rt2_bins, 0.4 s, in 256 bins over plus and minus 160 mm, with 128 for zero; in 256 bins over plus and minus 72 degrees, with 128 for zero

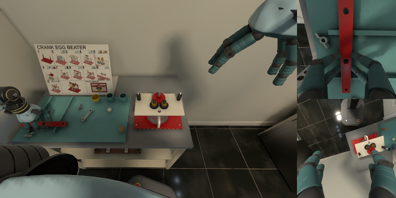R 403 -118 420, 0 0 -100, 0 100 0, 112, tips 19 -66 131, 19 66 131, -19 66 131, -19 -66 131. L 229 626 34, -1 0 -100, 95 30 -1, 21, tips 19 18 131, 19 -20 131, -19 -20 131, -19 18 131. Base. Camera 124 25 586, 60 19 -78, 30 -95 0

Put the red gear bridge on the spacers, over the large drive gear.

0 128 128 128 128 128 128 0 128 128 128 128 128 128 128 128 128 128 128 128 128 127 135 128 128 128 242 128 126 127 128 132 126 128 131 126 128 124 126 128 128 128
